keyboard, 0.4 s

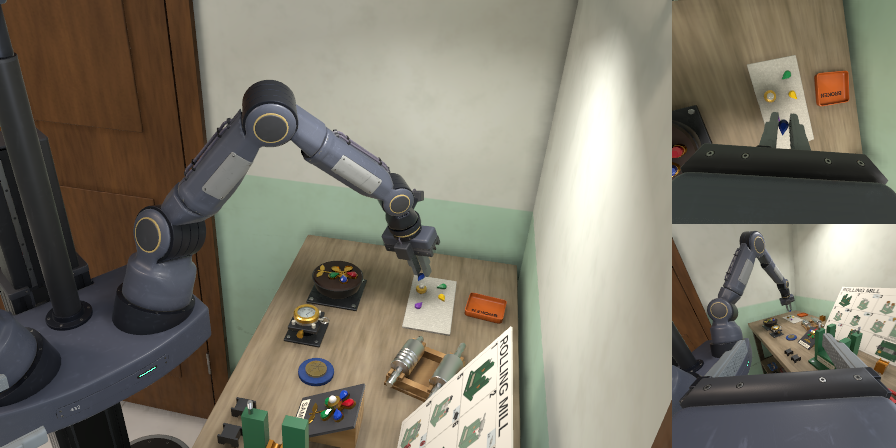R -394 598 527, 69 7 72, 72 1 -69, 110. L 205 776 1097, 35 92 14, 81 -23 -54, 15. Camera 876, 1 52 86, 100 -2 0

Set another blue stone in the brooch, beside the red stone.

L> a83 r1 w35 i1 j4 x3
